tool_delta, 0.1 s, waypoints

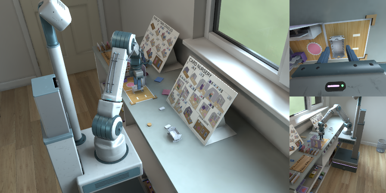R -95 940 1478, -2 100 0, 37 0 -93, 50. Base. Camera 1710, -3 57 82, 100 5 0

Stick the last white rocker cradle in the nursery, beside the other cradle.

R500500470501500501500 B500500500
